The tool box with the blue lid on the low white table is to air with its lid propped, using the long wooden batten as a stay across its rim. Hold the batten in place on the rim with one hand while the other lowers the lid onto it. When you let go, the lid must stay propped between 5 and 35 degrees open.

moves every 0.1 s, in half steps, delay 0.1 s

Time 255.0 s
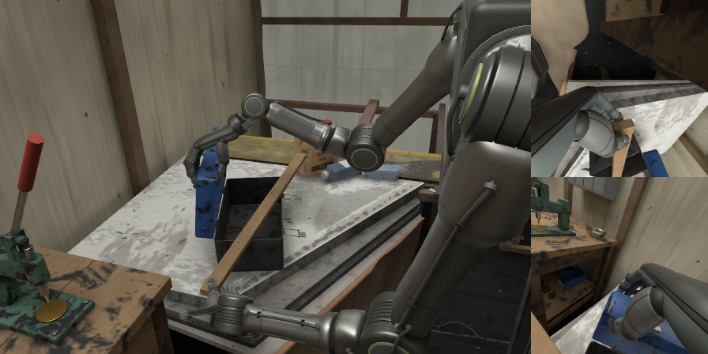C528 R451651527481595474402482503043t518531647i525591649m505592649r485592645l467593630e565633526 L454698466472500596500400500013t518460648i525429650m505428649r485435645l467433630e546649380

R582510500502502543500
R582516500500502543500
R581524500500504543500
R581530502501504545500
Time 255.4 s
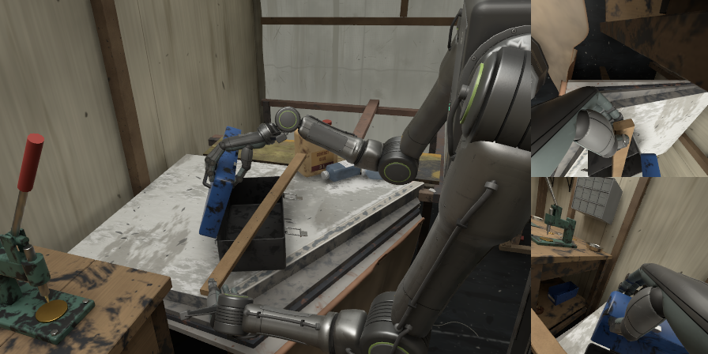C528 R463653527459588475409458503042t518532647i526591649m505592649r485592645l467594630e587643523 L454698466472500596500400500013t518460648i525429650m505428649r485435645l467433630e546649380

R579536503503504545500
R573540502502504541500
R562540501501504537500
R552538501500502533500
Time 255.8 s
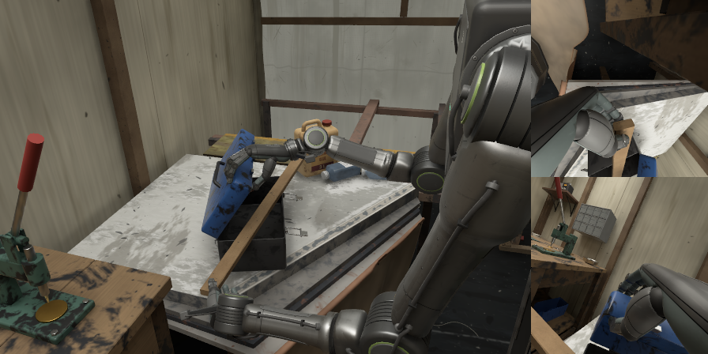C528 R474657526438575476422437503041t518532647i526591649m505591649r485592645l467594630e607648518 L454698466472500596500400500013t518460648i525429650m505428649r485435645l467433630e546649380

R544536501501502531500 Lt501484495i500512496
R539534500500502527500t502511498i499493499m500494499r500496499
R537534499500502527500
R537538499500502525500
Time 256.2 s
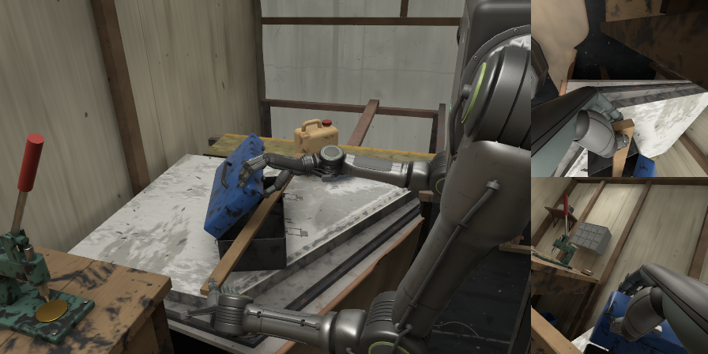C528 R482662527425562477436423503040t518532647i526590649m505591649r485591645l467594630e617649513 L454698466472500596500400500013t518460648i525429650m505428649r485435645l467433630e546649380

R537540499500500527500
R537546499501500529500
R536550497501500531500
R534554496501500531500
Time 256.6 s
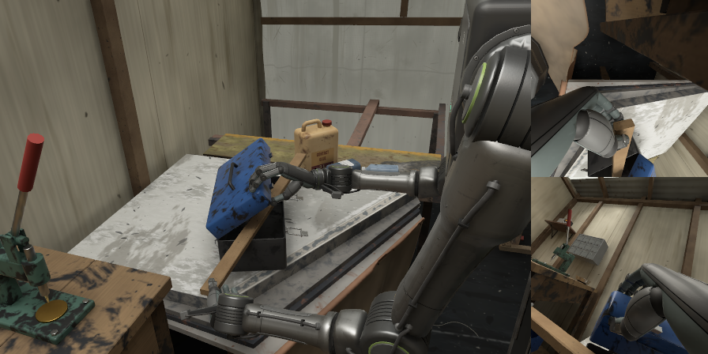C528 R487668526416549477449414502040t518532647i525590649m505590649r485591645l467594630e621650511 L454698466472500596500400500013t518460648i525429650m505428649r485435645l467433630e546649380

R532554494501500529500 L500498500
R525550494502498526500
R519544493501498522500
R515540494500498518500
